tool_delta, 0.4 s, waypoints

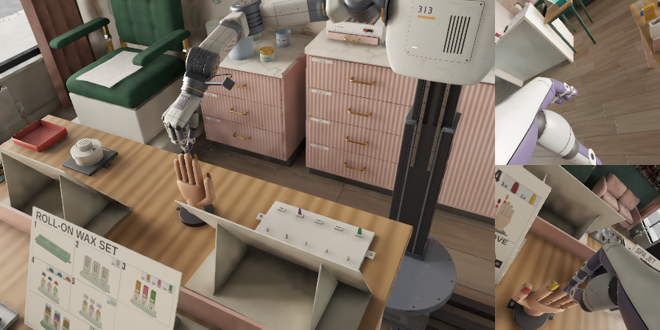R -213 663 919, -4 100 -8, -62 -9 -78, 0, tips 16 40 124, 18 51 125, 7 45 63, -10 43 56, -22 42 51. L 508 482 656, 0 100 0, 17 0 99, 96, tips 15 12 123, 21 -106 124, 4 -106 125, -13 -107 122, -28 -104 102. Base. Camera 913, -5 62 78, 100 8 0

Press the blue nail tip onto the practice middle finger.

R500500514501500500501t503517493i502482492m500500499r500500500l500500500 L502498501500500500500 B500500500
